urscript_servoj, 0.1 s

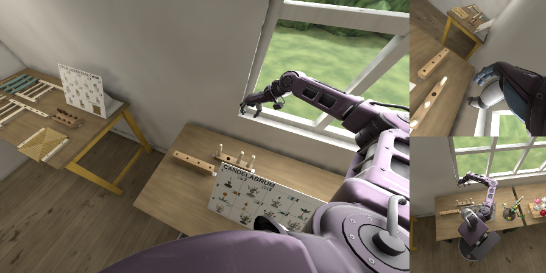R joints 70 65 -78 86 103 -54 -35, 519 -290 370, -5 0 -100, 67 74 -4, 36, tips 13 15 104, 20 63 105, 5 63 105, -8 34 56, -18 33 50. Torso joints 923. Base. Camera 122 -17 833, 56 -11 -82, -19 -98 0
servoj([1.2185, 1.1350, -1.3549, 1.4986, 1.7909, -0.9419, -0.6030])
rq_move(142)
set_thumb([0.013, 0.015, 0.104])
set_index([0.020, 0.063, 0.105])
set_middle([0.005, 0.063, 0.105])
set_ring([-0.008, 0.034, 0.056])
set_little([-0.018, 0.033, 0.050])
set_torso([0.923])
set_base([0.000, 0.000, 0.0000])

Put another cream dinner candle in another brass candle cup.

servoj([1.2076, 1.1258, -1.3622, 1.5133, 1.7719, -0.9199, -0.5799])
set_thumb([0.013, 0.014, 0.104])
set_index([0.019, 0.064, 0.105])
set_little([-0.017, 0.033, 0.050])
set_base([0.000, 0.000, -0.0003])
